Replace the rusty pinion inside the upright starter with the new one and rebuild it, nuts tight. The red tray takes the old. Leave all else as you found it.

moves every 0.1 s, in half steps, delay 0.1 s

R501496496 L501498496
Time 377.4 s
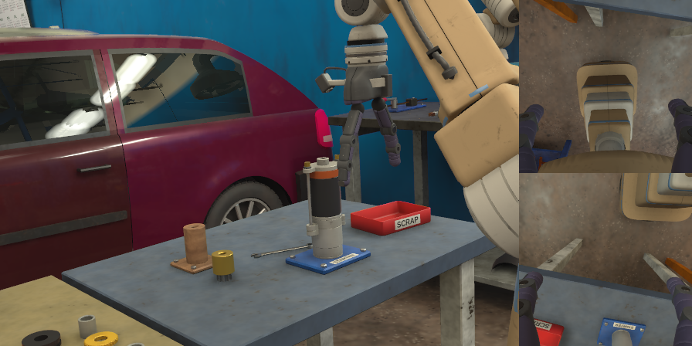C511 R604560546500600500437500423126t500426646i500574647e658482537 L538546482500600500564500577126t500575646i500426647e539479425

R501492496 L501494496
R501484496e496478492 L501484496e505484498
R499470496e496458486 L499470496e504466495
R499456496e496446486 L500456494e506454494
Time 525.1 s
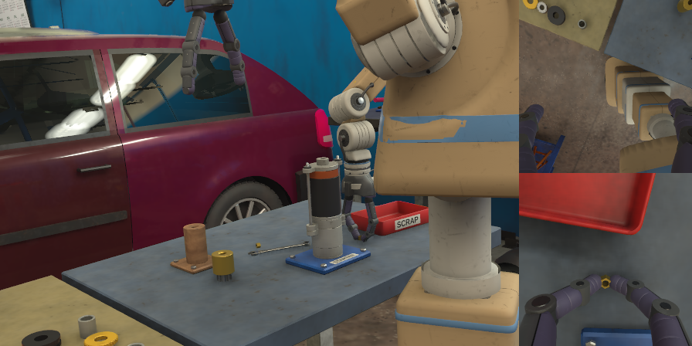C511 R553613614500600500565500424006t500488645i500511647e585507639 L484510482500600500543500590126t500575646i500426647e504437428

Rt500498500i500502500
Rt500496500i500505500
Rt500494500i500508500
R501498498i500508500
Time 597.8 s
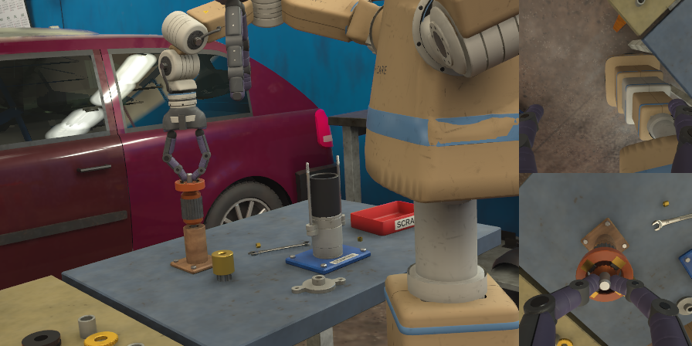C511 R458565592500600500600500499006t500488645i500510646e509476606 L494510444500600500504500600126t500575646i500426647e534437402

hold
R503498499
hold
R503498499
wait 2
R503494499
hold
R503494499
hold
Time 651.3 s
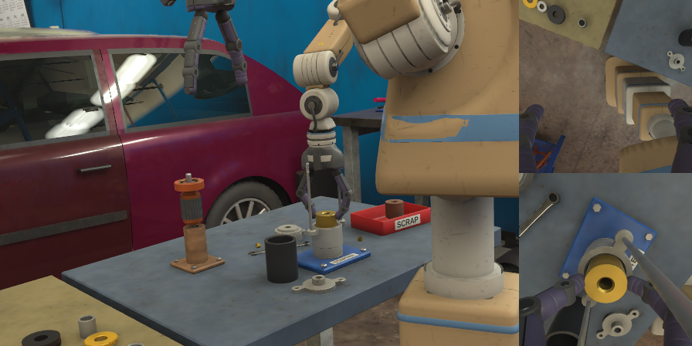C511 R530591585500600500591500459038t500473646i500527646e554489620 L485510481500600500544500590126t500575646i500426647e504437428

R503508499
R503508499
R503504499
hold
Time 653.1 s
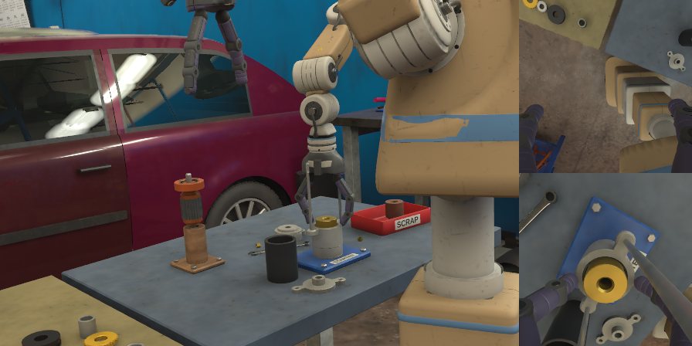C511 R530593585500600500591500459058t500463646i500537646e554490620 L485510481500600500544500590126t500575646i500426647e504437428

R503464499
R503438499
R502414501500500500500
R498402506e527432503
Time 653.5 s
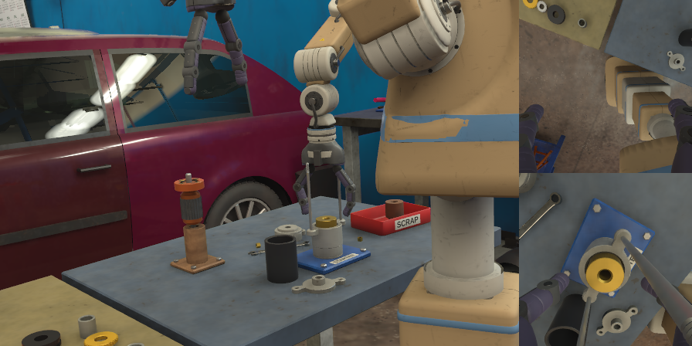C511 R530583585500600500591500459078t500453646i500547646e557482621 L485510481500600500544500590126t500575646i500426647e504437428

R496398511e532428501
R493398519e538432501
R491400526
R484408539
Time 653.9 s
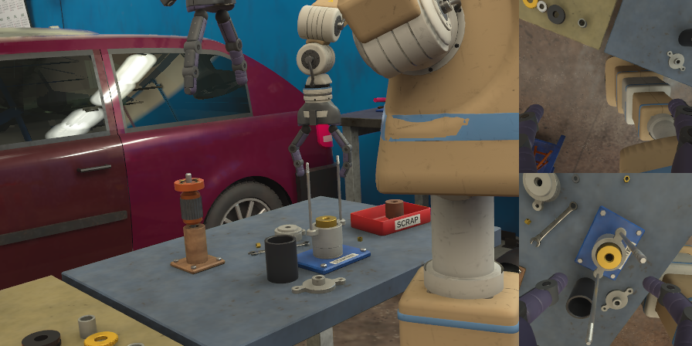C511 R529562588499600500591500459079t500452646i500547646e566467622 L485510481500600500544500590126t500575646i500426647e504437428

R479426552
R475476563
R470522572
R471560568
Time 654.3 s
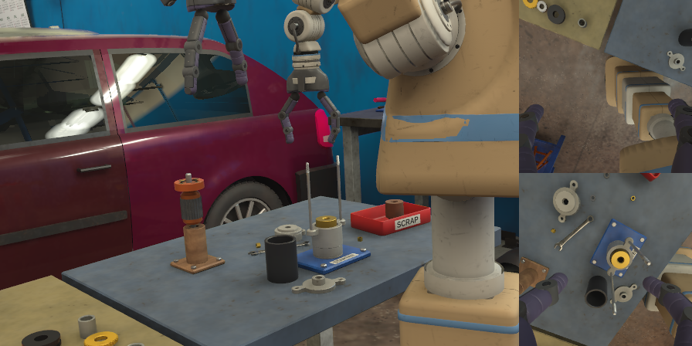C511 R523552600500600499591500459079t500452646i500547646e569466623 L485510481500600500544500590126t500575646i500426647e504437428

R475578557502498501500
R480586550
R481588546
R481588546
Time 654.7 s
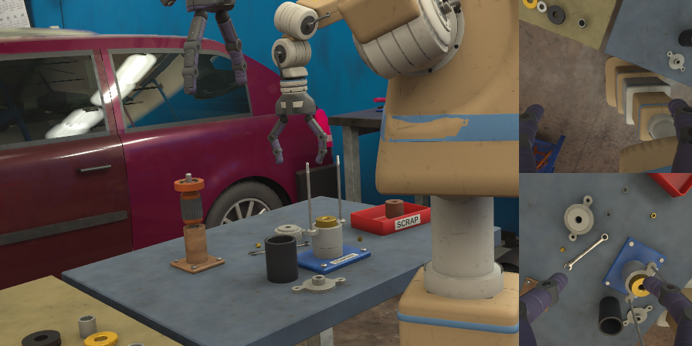C511 R518568613501600499591499460079t500452646i500547646e565477625 L485510482500600500544500590126t500575646i500426647e504437428

R481592546
R480590544e477574500
R482588545e476578496
R487578538501500503500e480570491
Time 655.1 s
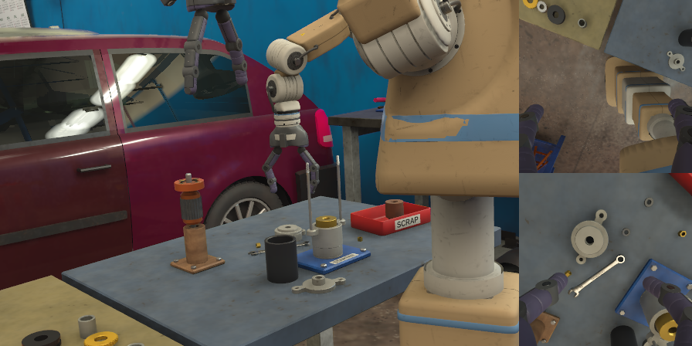C511 R513588623501600499591499460079t500452646i500547646e560492625 L485510481500600500544500590126t500575646i500426647e504437427

R488568528e480556484
R494552517
R497536509
R499516502
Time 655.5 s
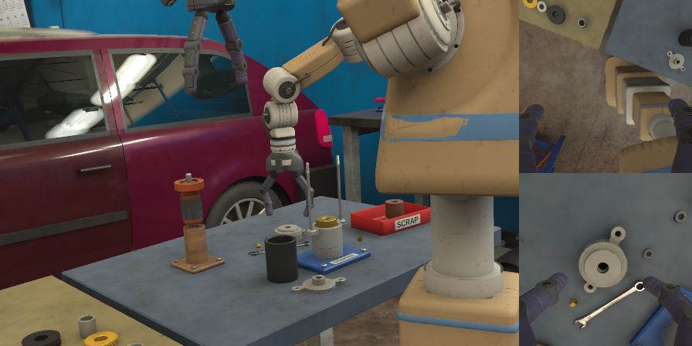C511 R511601629500600499592499460079t500452646i500547646e556501623 L485510481500600500544500590126t500575646i500426647e504437427

R503504499
hold
hold
R501506496
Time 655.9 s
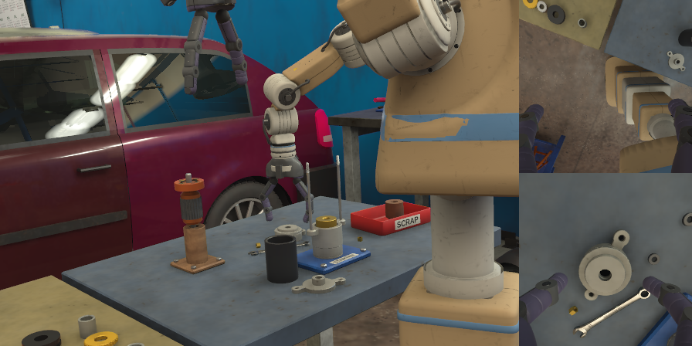C511 R511603629500600500592500460079t500452646i500547646e556501623 L485510481500600500544500590126t500575646i500426647e504437427

R499516496500498500500
R499526496
R501532496
R503528499
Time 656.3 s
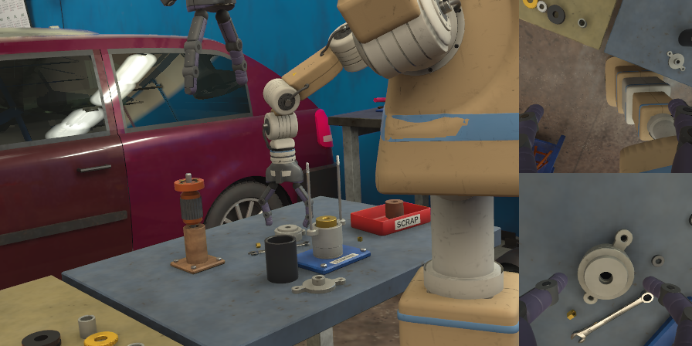C511 R510607629500600500592500461079t500452646i500547646e555505621 L485510481500600500544500590126t500575646i500426647e504437427

R503520499
R503508497
hold
R503498499
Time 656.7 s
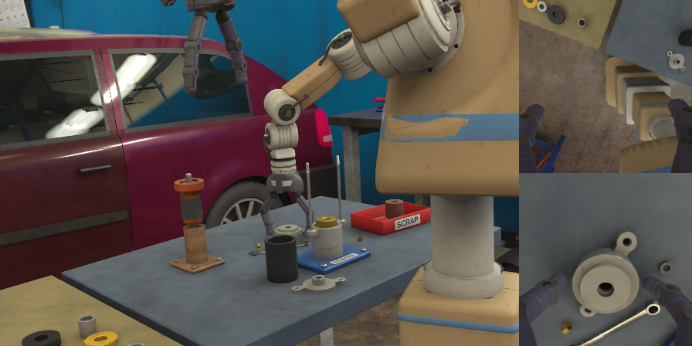C511 R511612629500600500592500461079t500452646i500547646e554508620 L485510481500600500544500590126t500575646i500426647e504437427

hold
Rt500506500i500494500
hold
hold
Rt500505500i500495500
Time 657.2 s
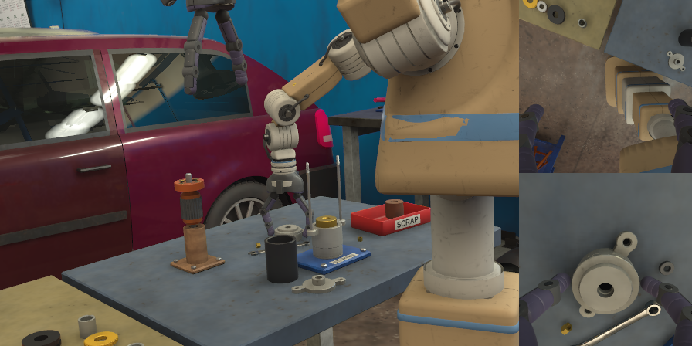C511 R511612629500600500592500461069t500457646i500543646e554508620 L485510481500600500544500590126t500575646i500426647e504437427

Ri500495500
Rt500504500i500495500
Rt500501500i500499500
Rt500507499i500489499
Rt500514498i500479497
Rt500519497i500472494
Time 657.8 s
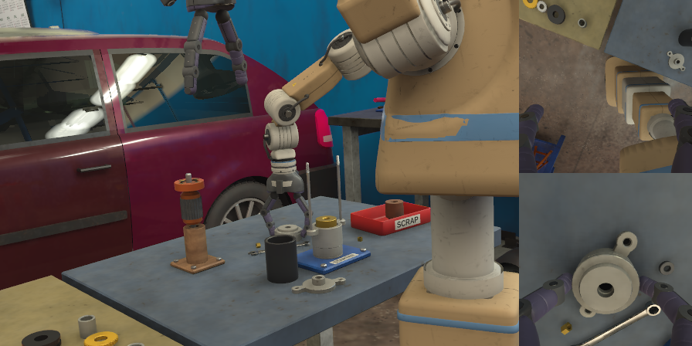C511 R511612629500600500592500461061t500461646i500539646e554508620 L485510481500600500544500590126t500575646i500426647e504437427

hold
Rt500520496i500472493
hold
hold
R503482499
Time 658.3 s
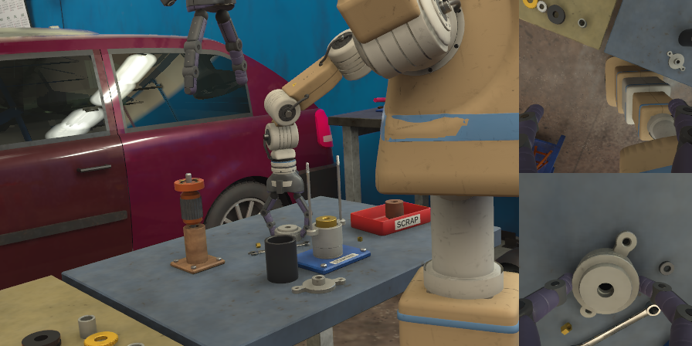C511 R511612629500600500592500461059t500462646i500538646e554508620 L485510481500600500544500590126t500575646i500426647e504437427

R503464497
R507436487
R512414477
R517404466
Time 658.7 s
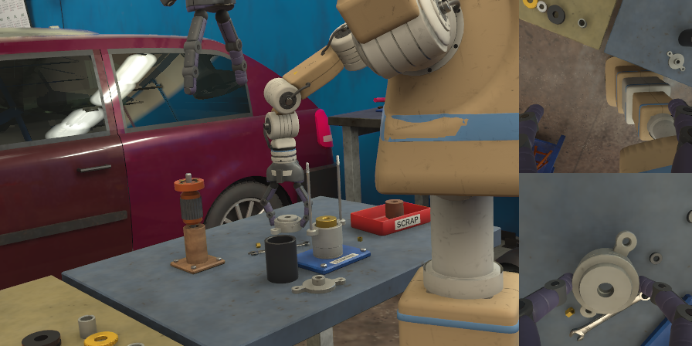C511 R512597626499600500592501461059t500462646i500538646e558499624 L485510482500600500544500590126t500575646i500426647e504437427

R520404456
R521406452
R523406453
R524406451
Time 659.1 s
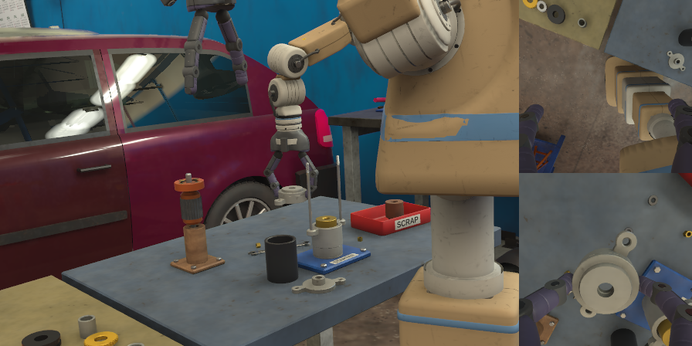C511 R516581617499600500592501461059t500462646i500538646e564487627 L485510481500600500544500590126t500575646i500426647e504437427

R524406451500502500500e516444497
R524406451e511432487
R524408451e510424478
R523410447e511428476
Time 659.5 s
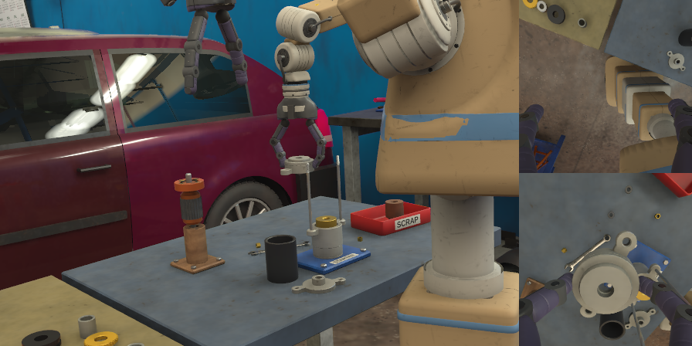C511 R520561607498600501592502460059t500462646i500538646e568473626 L485510482500600500544500590126t500575646i500426647e504437428

R527416442499502497500e512432472
R534434429e506444470
R538460418e498464476
R534490427e487488483
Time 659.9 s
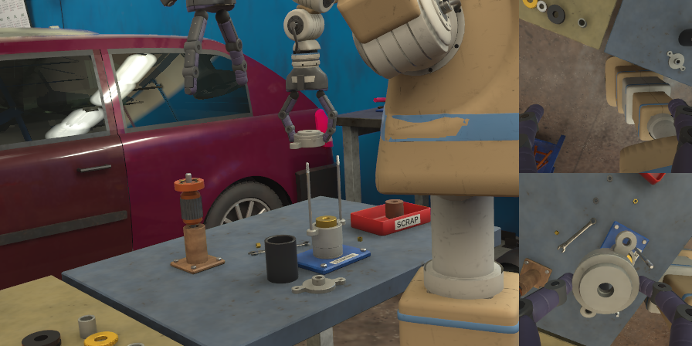C511 R527548591499600501591502459059t500462646i500538646e570461621 L485510481500600500544500590126t500575646i500426647e504437428

R527510442e481502489
R517522464e480512495
R509524482e484514498
R505514493e491510501
